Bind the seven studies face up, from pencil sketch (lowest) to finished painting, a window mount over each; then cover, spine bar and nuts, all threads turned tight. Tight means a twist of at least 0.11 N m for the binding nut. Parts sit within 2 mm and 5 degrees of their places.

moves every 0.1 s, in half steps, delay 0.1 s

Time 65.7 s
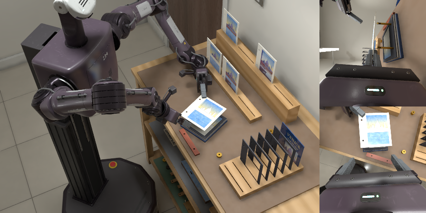C548 R499838537544583535572491431110e449725464 L528851575503504400502600504002e476783660

L501498498
hold
L500498500
hold
hold
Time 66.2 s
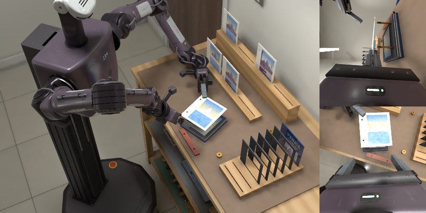C548 R499838537544583535572491431110e449725464 L529851575503504400502600504002e476783659

L497498498
L498500496499502502500
L500504497
L500508497500500500500
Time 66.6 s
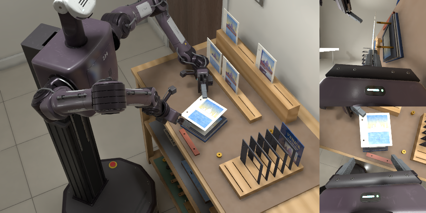C548 R499838537544583535572491431110e449725464 L529852575502503400502600503002e476784659

L498514499503500502500
L497516500506500505500
L496516499508500506500
L497518498509500505500
